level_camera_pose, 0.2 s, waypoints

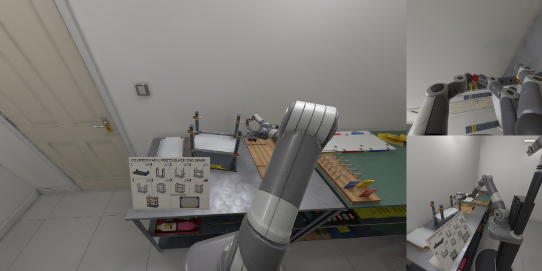R 296 508 754, -48 15 86, 1 98 -17, 9, tips 0 -15 175, 30 95 176, 0 17 177, -30 94 176. Base. Camera 806, 0 64 77, 100 0 0
R574627438452515586501598483009t500500500i500500500m500500500r500500500 B500500500

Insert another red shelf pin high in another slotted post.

R572627439452515586500598483000t500519491i500501500m500468484r500500499
